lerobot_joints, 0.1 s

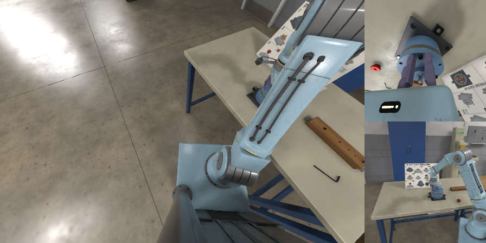R joints 11 24 -22 107 -4 59 48, 472 -215 963, 1 1 -100, 98 -22 1, 21. Torso joints 463. Camera 2 188 1429, 43 3 -90, 6 -100 0
{"j1.pos": 11.0, "j2.pos": 23.9, "j3.pos": -22.0, "j4.pos": 107.4, "j5.pos": -3.8, "j6.pos": 59.4, "j7.pos": 47.9, "grip.pos": 29, "t1.pos": 462.7}

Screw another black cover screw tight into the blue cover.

{"j1.pos": 15.8, "j2.pos": 22.7, "j3.pos": -14.8, "j4.pos": 108.1, "j5.pos": -7.2, "j6.pos": 58.0, "j7.pos": 23.9, "grip.pos": 29, "t1.pos": 462.7}
